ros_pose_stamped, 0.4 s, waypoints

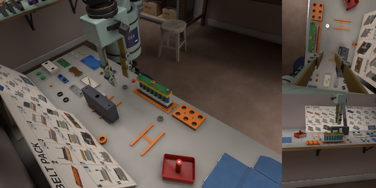R 582 -462 169, 1 1 -100, 0 -100 -1, 54. Base. Camera 1051 -761 606, -54 46 -71, 71 70 -9
pose: {position: {x: 0.5818, y: -0.4622, z: 0.1689}, orientation: {x: -1.000, y: -0.001, z: -0.004, w: 0.007}}
gripper: {position: 0.0544}
base: {forward: 0.0000, left: 0.0000, turn_left: 0.000}

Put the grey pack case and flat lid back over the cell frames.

pose: {position: {x: 0.5278, y: -0.5527, z: 0.1500}, orientation: {x: -1.000, y: -0.001, z: 0.001, w: 0.001}}
base: {forward: 0.0001, left: 0.0000, turn_left: 0.000}
